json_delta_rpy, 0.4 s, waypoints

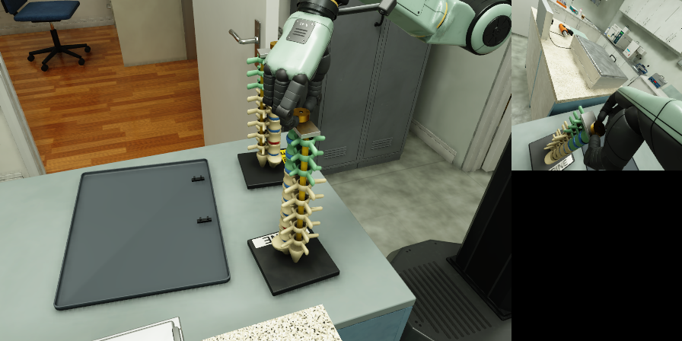R 711 69 340, 0 -1 -100, 79 61 0, 17, tips 22 31 128, 23 82 130, 8 53 89, -13 49 79. Base. Camera 974 610 686, -26 -75 -60, -95 32 0

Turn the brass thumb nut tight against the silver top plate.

{"arm": {"position": {"x": 1.2, "y": 1.3, "z": 0.2}, "rotation": {"roll": 0.4, "pitch": 0.0, "yaw": 37.7}, "thumb": {"thumb_x": 0.1, "thumb_y": -0.8, "thumb_z": 0.2}, "index": {"index_x": 0.0, "index_y": 0.1, "index_z": 0.1}, "middle": {"middle_x": 0.0, "middle_y": 0.0, "middle_z": 0.2}, "ring": {"ring_x": 0.0, "ring_y": -0.1, "ring_z": 0.7}}}
